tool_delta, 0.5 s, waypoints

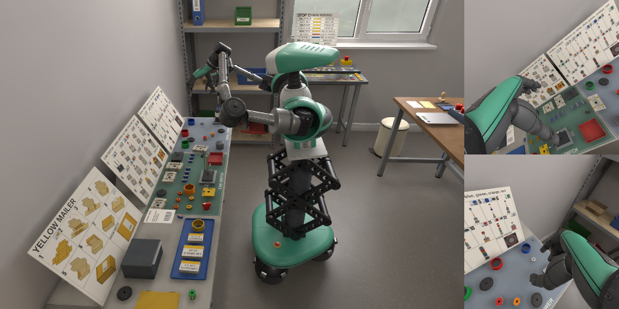R -153 665 1728, -34 92 -18, -45 1 89, 32, tips 15 14 125, 15 79 126, 6 44 74, -10 40 66, -21 39 59. L -151 521 1367, 0 100 0, 100 0 -6, 96, tips 15 12 123, 21 -106 124, 4 -106 125, -13 -107 122, -28 -104 102. Base. Camera 942, -1 55 84, 100 1 0

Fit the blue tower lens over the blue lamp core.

R522580612498500502504t500497500i500503500m500500499r500501500l500501500 L500499501500500500500 B500500500
